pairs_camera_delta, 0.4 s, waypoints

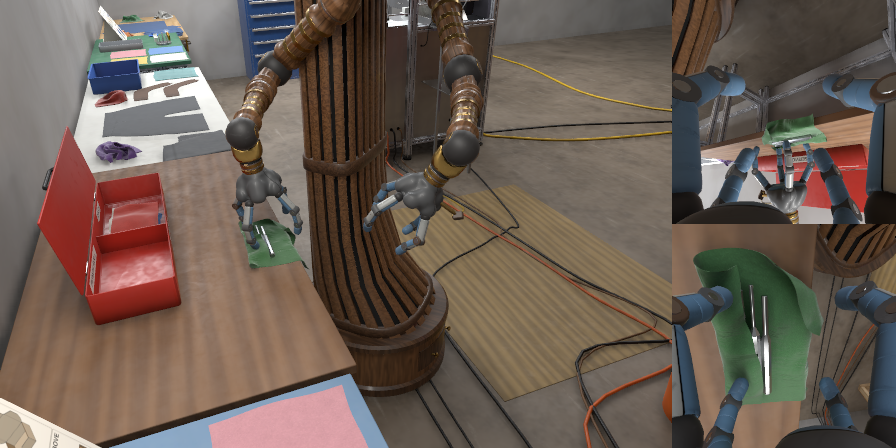R -183 4 1399, 18 82 55, 90 9 -43, 149, tips 0 -85 179, 84 0 179, 0 84 179, -84 0 179. L 137 9 1288, -52 64 56, 38 76 -53, 119, tips 0 70 179, 70 0 179, 0 -69 179, -69 0 179. Base. Camera 1599, -3 -86 -51

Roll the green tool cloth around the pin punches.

R: position x=+3 y=+1 z=+1 rotation rx=-0.1 ry=+1.0 rz=-0.7 grip=-2 thumb thumb_x=+0 thumb_y=+2 thumb_z=+0 index index_x=+0 index_y=+0 index_z=+0 middle middle_x=+0 middle_y=+0 middle_z=+0 ring ring_x=+2 ring_y=+1 ring_z=+0 | L: position x=+0 y=+0 z=+0 grip=+1 thumb thumb_x=+0 thumb_y=+0 thumb_z=+0 index index_x=+0 index_y=+0 index_z=+0 middle middle_x=+0 middle_y=+0 middle_z=+0 ring ring_x=+0 ring_y=+0 ring_z=+0 | base forward=+0 left=+0 turn_left=+0.0
